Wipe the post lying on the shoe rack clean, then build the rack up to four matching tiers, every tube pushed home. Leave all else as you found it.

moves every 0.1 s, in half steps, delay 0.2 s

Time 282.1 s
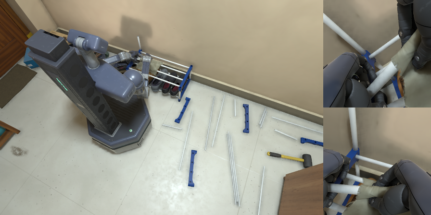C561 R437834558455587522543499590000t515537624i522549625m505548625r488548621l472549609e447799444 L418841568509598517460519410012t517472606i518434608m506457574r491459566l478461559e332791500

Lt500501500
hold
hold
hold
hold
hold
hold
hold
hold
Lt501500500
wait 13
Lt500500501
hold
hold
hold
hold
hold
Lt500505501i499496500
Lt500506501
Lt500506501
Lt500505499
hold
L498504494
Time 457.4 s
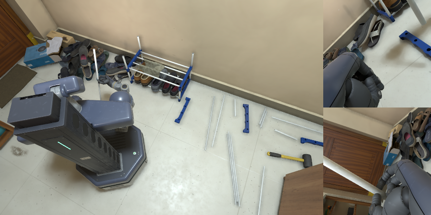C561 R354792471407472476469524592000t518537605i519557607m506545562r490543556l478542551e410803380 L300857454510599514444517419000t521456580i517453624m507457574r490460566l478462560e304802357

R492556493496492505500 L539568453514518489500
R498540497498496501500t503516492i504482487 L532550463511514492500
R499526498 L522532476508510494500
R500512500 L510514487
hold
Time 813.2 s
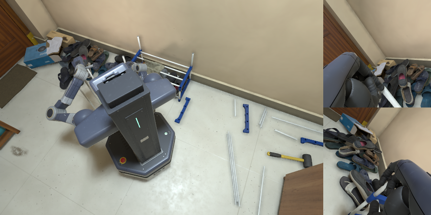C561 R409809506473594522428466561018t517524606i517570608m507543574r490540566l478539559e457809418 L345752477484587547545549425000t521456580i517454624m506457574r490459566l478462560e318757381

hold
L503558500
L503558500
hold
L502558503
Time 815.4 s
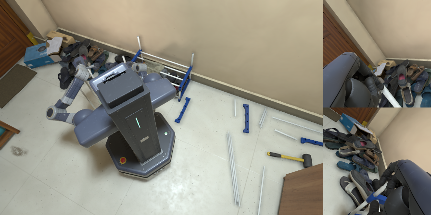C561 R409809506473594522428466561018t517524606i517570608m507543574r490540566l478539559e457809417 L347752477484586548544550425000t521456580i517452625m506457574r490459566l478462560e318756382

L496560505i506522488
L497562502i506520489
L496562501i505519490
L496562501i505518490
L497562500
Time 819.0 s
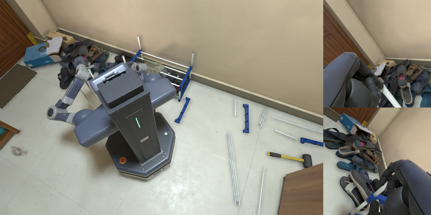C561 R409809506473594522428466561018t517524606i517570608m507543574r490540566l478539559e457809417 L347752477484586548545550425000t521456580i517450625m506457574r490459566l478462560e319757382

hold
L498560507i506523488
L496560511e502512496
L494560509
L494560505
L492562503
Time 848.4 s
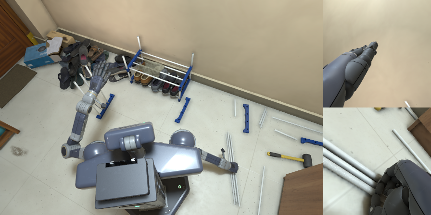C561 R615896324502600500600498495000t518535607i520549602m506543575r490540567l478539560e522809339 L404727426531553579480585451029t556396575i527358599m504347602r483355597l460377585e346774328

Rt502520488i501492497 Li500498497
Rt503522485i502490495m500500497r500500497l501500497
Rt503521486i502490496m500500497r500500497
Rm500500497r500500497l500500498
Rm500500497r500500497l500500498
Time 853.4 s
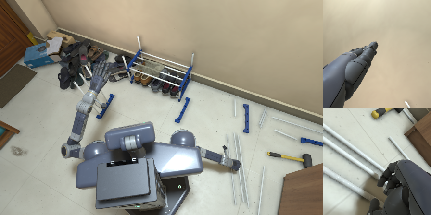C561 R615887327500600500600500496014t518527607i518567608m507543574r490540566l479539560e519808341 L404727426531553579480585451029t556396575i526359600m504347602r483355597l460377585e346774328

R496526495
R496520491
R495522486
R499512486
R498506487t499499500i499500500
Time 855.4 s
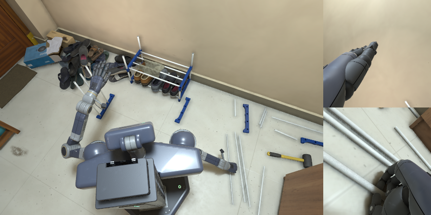C561 R614898324501600500600499496000t518537604i519557606m507544564r490541558l478541552e522809338 L404727426531553579480585451029t556396575i526359600m504347602r483355597l460377585e346774328

R500472503
R503452508502498499500
R504442519503498498500e472502499
R507440540508496497500t501515491i504483489e476502501
R512442562512494493500
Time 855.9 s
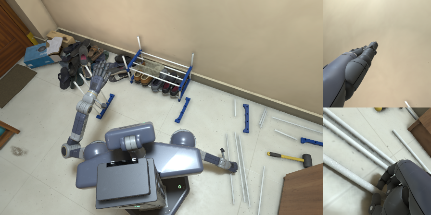C561 R613892325501600501600499496000t518537605i519557607m507545563r490543556l478542551e518810338 L404727426531553579480585451029t556396575i526359600m504347602r483355597l460377585e346774328

R515446576514492492500
R518448587516492491500
R518448590517492490500
R518446590517490490500
R516446591518490491500
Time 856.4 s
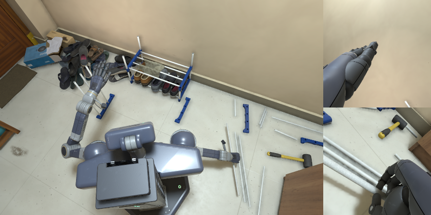C561 R617876342507599511600493501000t518537605i519557607m507545563r490543556l478542551e513810338 L404727426531553579480585451029t556396575i526358600m504347602r483355597l460377585e346774328

R509448588518490491500e498494524
R498448587518490494500e492494519
R487448585519490496500
R477448585519490496500
R471448585519488498500i504483487
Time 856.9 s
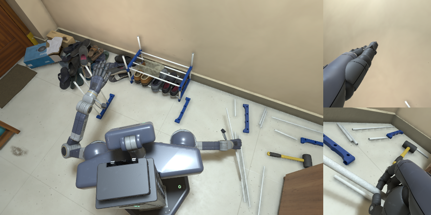C561 R620862368513595528598484508000t518537605i519557607m507545563r490543556l478542551e512808343 L404727426531553579480585451029t556396575i526358599m504347602r483355597l460377585e346774328

R470448586520488500500
R470448586520488500500
R468448584519488498500
R467448583519488498500e489494516
R464450582520486500500e489494518
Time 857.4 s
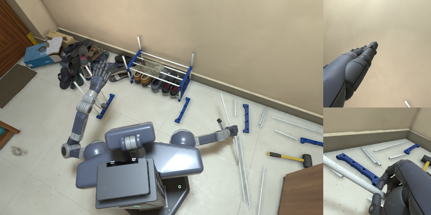C561 R612847392511588546597480516000t518537605i519557607m507545563r490543556l478542551e507808343 L404727426531553579480585451029t556396575i526358599m504347602r483355597l460377585e346774328

R457450575518486501500 Li500498497
R446450568518486504500
R438450564519484506500
R432450559518484507500
R428452557516484508500
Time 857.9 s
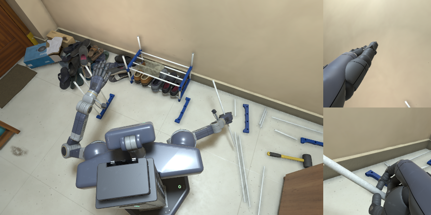C561 R601833415504579561594477524000t518537605i519557607m507545563r490543556l478542551e503807346 L404727426531553579480585451029t556396575i526359600m504347602r483355597l460377585e346774328

R428452557518484507500
R431450558518484507500
R431450558516484508500e480492510
R427452556516484508500e480490513
R426454551516484508500
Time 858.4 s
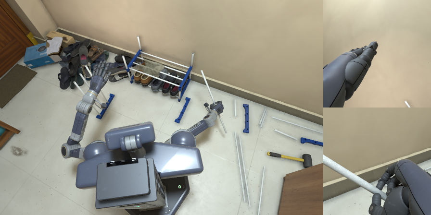C561 R581819431489568573591478534000t518537605i519557607m507545563r490543556l478542551e499807343 L404727426531553579480585451029t556396575i526359600m504347602r483355597l460377585e346774328

R423452544517482510500
R417452533514482512500
R413454524512482513500
R410456518512480513500
R410456513512480513500
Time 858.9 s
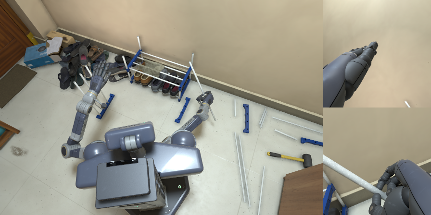C561 R558806445472555579587480545000t518537605i519557607m507545563r490543556l478542551e494806344 L404727426531553579480585451029t556396575i526359600m504347602r483355597l460377585e346774328

R408456514511480514500t501515492e482498489
R408456514510480513500e479494496
R408456514511480514500e481494494
R408456512511480514500e482496493
R409456509511480514500e484496495
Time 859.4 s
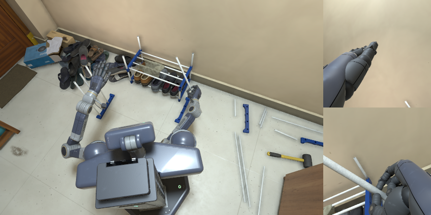C561 R532793449451542577580485559000t518537605i519557607m507545563r490543556l478542551e489805340 L404727426531553579480585451029t556396575i526359600m504347602r483355597l460377585e346774328

R408458502510478513500e484496492
R410458490508478514500
R411458479505478516500
R410460470503476518500
R411462465505474516500
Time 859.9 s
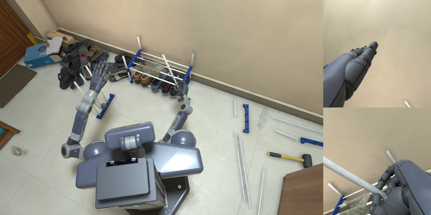C561 R506781450432527569569489572000t518537605i519557607m507545563r490543556l478542551e484804337 L404727426531553579480585451029t556396575i526359600m504347602r483355597l460377585e346774328

R411462465505476516500
R412462466502476516500e488498481
R412460466502476516500e484494485
R415460467504476515500e486496485
R416464468504476515500e488496487
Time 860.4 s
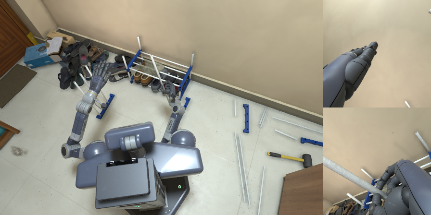C561 R480770441416513552552496585000t518537605i519557607m507545563r490543556l478542551e483805330 L404727426531553579480585451029t556396575i526359600m504347602r483355597l460377585e346774328

R429470473502480513500e487496490
R451478479502486509500t502514493i504483486e490496493
R473488488501492504500
R491494494
hold
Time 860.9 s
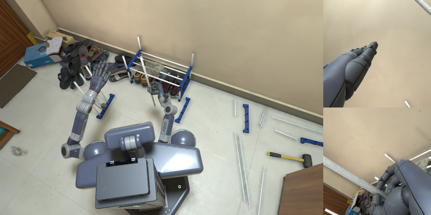C561 R459761432406501535535500594000t518537605i519557607m507545563r490543556l478542551e479804327 L404727426531553579480585451029t556396575i526359600m504347602r483355597l460377585e346774328

R503498500
hold
R510500503501502502500
R524500509501508502500
R548502517498514501500
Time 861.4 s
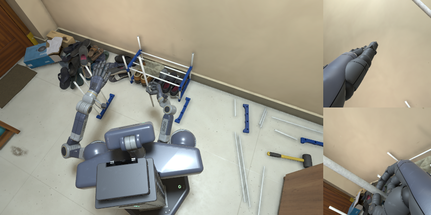C561 R458760432406500534534500594000t518537605i519557607m507545563r490543556l478542551e479803327 L404727426531553579480585451029t556396575i526359600m504347602r483355597l460377585e346774328

R569502525497522500500
R587502532497526500500
R595502533498528501500
R600502530498530501500e488490527
R601502524498532501500
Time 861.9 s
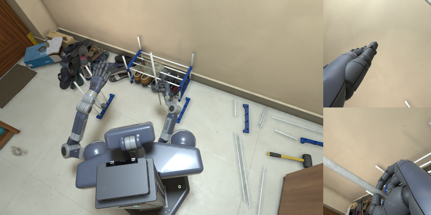C561 R476761439414501550551501586000t518537605i519557607m507545563r490543556l478542551e479803330 L404727426531553579480585451029t556396575i526359600m504347602r483355597l460377585e346774328

R602502518498532501500
R604502514498530501500
R606500510500530503500
R604500504501530502500
R603500497500530500500e499490531
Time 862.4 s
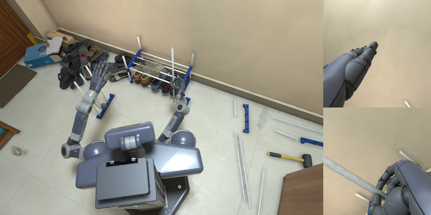C561 R505761446432501573573503568000t518537605i519557607m507545563r490543556l478542551e477801337 L404727426531553579480585451029t556396575i526359600m504347602r483355597l460377585e346774328

R604498494500530500500
R604498489501530502500
R604500484501530502500
R601498478503530500500
R601496474502530499500
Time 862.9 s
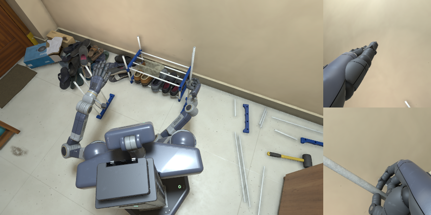C561 R534762445455500589589504545000t518537605i519557607m507545563r490543556l478542551e479799346 L404727426531553579480585451029t556396575i526359600m504347602r483355597l460377585e346774328

R599496468502530499500
R598496464503530500500
R597498459503528500500
R593496454502528499500e515490529
R589496452502528499500
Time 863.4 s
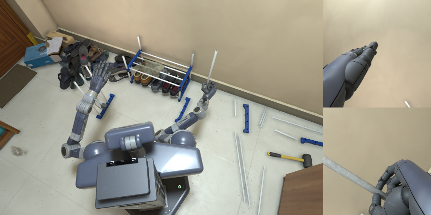C561 R563761438481498598598503519000t518537605i519557607m507545563r490543556l478542551e483798353 L404727426531553579480585451029t556396575i526358600m504347602r483355597l460377585e346774328

R584494452504528499500
R570496457504524499500
R550498470502516499500t501514494i504482485
R530498483500510500500
hold
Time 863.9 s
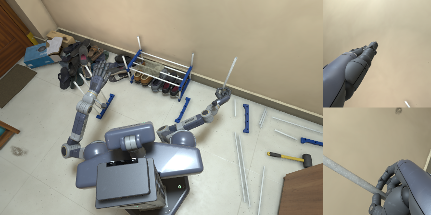C561 R586760426505496600600501495000t518537605i519557607m507545563r490543556l478542551e488796360 L404727426531553579480585451029t556396575i526358600m504347602r483355597l460377585e346774328

hold
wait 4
R500498497
hold
hold
hold
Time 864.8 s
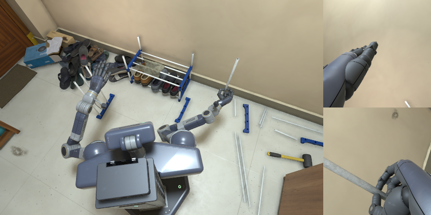C561 R588760424508496600600501492000t518536605i519557607m507545563r490543556l478542551e489796361 L404727426531553579480585451029t556396575i526358599m504347602r483355597l460377585e346774328

B502501501
B507506502
B514512505
B522518508
B528523511
B534528512
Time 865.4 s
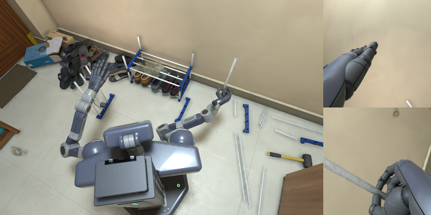C561 R585760428507496600600501493000t518536605i519557607m507545563r490543556l478542551e486796364 L400726429530553580480585451029t556396575i526358599m504347602r483355597l460377585e343774330

B539533514
B544537516
B547540518
B550542518
B551543519
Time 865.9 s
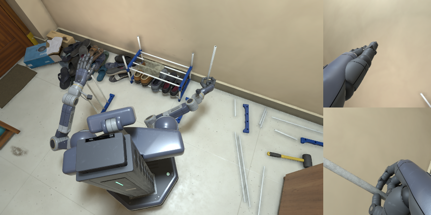C561 R559760451502496600600501498000t518536605i519557607m507545563r490543556l478542551e463796382 L375727443526553581483585450029t556396575i526358599m504347602r483355597l460377585e323774341

B551543519
B551543519
B549542518
B547539517
B543536516
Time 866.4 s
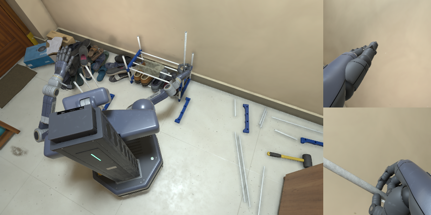C561 R520759482495496600600501505000t518536605i519557607m507545563r490543556l478542551e430796406 L337727460520553583486585449029t556396575i526358599m504347602r483355597l460377585e292774355

B538532514
Li501498497 B532527512
B526522510
B520516507
B513510504
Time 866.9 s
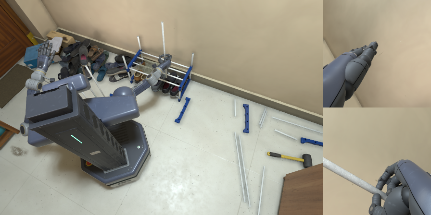C561 R487759505489496599599501511000t518536605i519557607m507545563r490543556l478542551e401796424 L305727472515553584489585448029t556396575i526358599m504347602r483355597l460377585e267774365

hold
hold
hold
hold
hold
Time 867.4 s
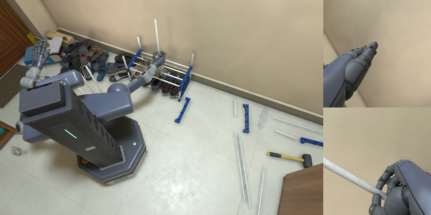C561 R478759510488496599599501512000t518536605i519557607m507545563r490543556l478542551e394796428 L297726475514553584490585448029t556396575i527359600m504347602r483355597l460377585e261774367

hold
hold
R486504501500494503500 L501514502496502501500
R468512501498488504500t502514494i504482484 L501532504490504500500
R445520504498478504500 L499558508482504499500
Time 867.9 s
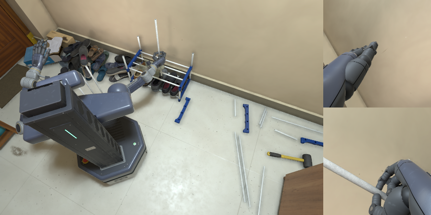C561 R478760510487496599599501513000t518536605i519557607m507545563r490543556l478542551e394796428 L297727475514553584490585448029t556396575i527359600m504347602r483355597l460377585e261774367

R426526506498470507500 L498578514473506501500
R416532506497466510500 L499590516471510502500e495492494
R410534508496464511500 L500596517468510501500e495492496
R410534508494464509500 L499598518468508501500e499496506
R412534509494464509500 L499600518468510501500e500496513
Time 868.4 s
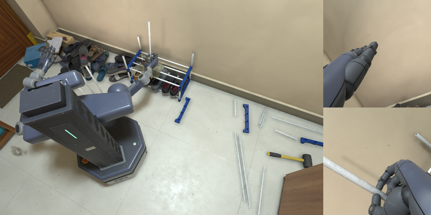C561 R459767511463497593593509537000t518536605i519557606m507545563r490543556l478542551e394801418 L297748478519570569485571432029t556396575i527359600m504347602r483355597l460377585e260774365

R410536510496462511500 L500600517468510501500e499496518
R409534509497462510500 L500598517468510501500e500496523
R409534509497464510500 L504598515473510501500e506504521
R409534509494464509500 L507598510480508503500e512514516
R410536510494464509500 L513600500486510505500e518528504
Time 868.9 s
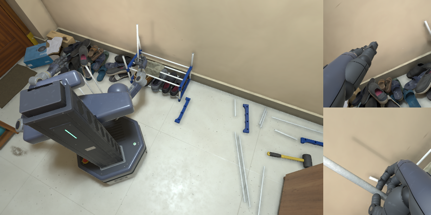C561 R432776514434495575573519566000t518536605i519557606m507545563r490543556l478542551e396805406 L297776483524587543478548415029t556396575i527359600m504347602r483355597l460377585e260773369

R408536512497464510500 L518600494494512505500e524538495
R407534510497464510500 L522600489496512505500e527544489
R409534509496464511500 L522598489499512506500e530544487
R410534510494464509500 L522600489502512506500e532540489
R408534512496464508500 L522600489502512506500
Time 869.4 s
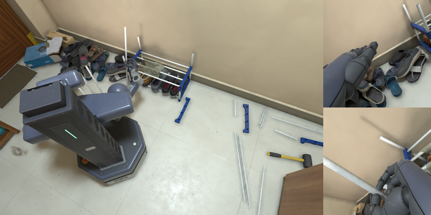C561 R405786516413491549545527585000t518536605i519557606m507545563r490543556l478542551e398806404 L302805481524592532467539414029t556396575i527359600m504347602r483355597l460377585e266781369

R406534511497464510500 L523600487499512506500
R406534511497464510500 L523598487499512506500
R408534512496464508500 L522598489499512506500e533530500
R408536512494464509500 L522600489499512506500e534526505
R413538511494468509500 L523600487500512507500e536526508
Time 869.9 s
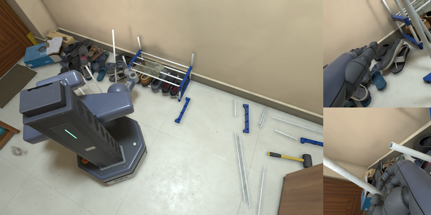C561 R379796518403483517510533594000t518536605i519557606m507545563r490543556l478542551e396803411 L308833478523593529455537419029t556396575i527359600m504347602r483355597l460377585e275792367

R422540509498472507500 L523598487502512506500e537526512
R442544506498478504500 L522594489501512504500
R465546504497486502500 L520586490499510506500
R486540501 L514566492499508506500
R497528500500500500500 L508542494
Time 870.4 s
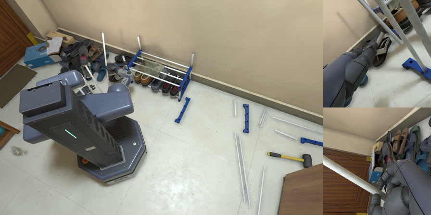C561 R359807519403476491483536592000t518536605i519557606m507545563r490543556l478542551e394798424 L314860475522594527444534424029t556396575i527358600m504347602r483355597l460377585e285799369

R503514500 L503518498501502502500
L502504499
hold
R499498498
hold
hold
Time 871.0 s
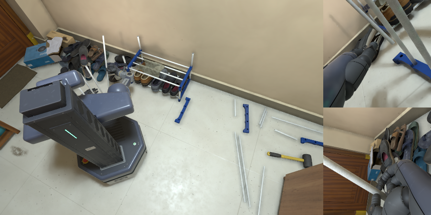C561 R358813519403476490482536591000t518536605i519557606m507545563r490543556l478542551e395797427 L315869474521594526441533426029t556396575i527358599m504347602r483355597l460377585e290801372

hold
L498496501
hold
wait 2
R501510502
R500520503
